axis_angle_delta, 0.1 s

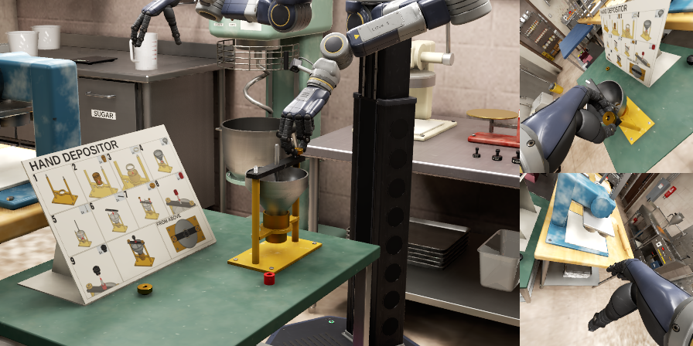R 482 -238 1198, 0 0 -100, 100 0 0, 96, tips 15 -12 123, 21 106 124, 4 106 125, -13 107 122, -28 104 102. L 375 361 1010, -1 0 -100, -95 -31 1, 21, tips 15 -29 124, 24 -65 125, 6 -64 125, -10 -42 57, -22 -41 52. Base. Camera 1233 1873 1419, -44 -86 -26, -89 45 0

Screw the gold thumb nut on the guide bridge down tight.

right position: 0.1 0.0 0.0; thumb: 0.0 0.0 0.0
left position: 0.1 -0.1 -0.1; rotation: 0.00 0.00 -1.00 15.0; gripper: 0.6; thumb: 0.1 -2.1 -0.7; index: -0.2 1.1 -0.4; middle: 0.0 0.8 -0.3; ring: 0.0 -0.1 -0.1; little: 0.0 -0.1 -0.1
base: 0.0 0.0 0.0
